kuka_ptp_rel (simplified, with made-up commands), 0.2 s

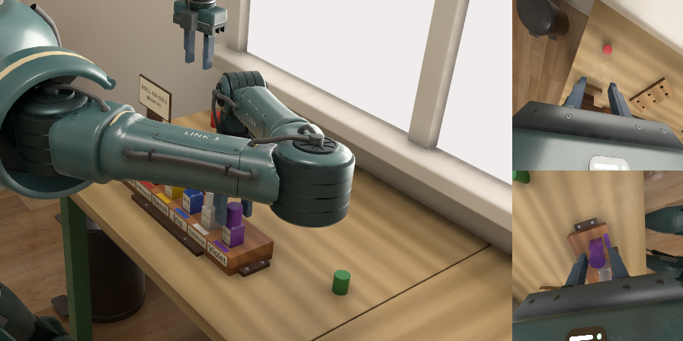R joints 93 59 -98 130 -92 84 164, 344 -206 94, 1 1 -100, -100 6 0, 38. L joints 106 34 -108 71 -75 86 -131, 567 229 166, 0 0 -100, 23 -97 0, 40. Torso joints 366. Base. Camera -242 -943 699, 57 67 -49, 79 -61 7

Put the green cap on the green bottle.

R: PTP_REL {A1 2.01, A2 0.80, A3 1.79, A4 -0.80, A5 3.08, A6 2.48, A7 -4.92}
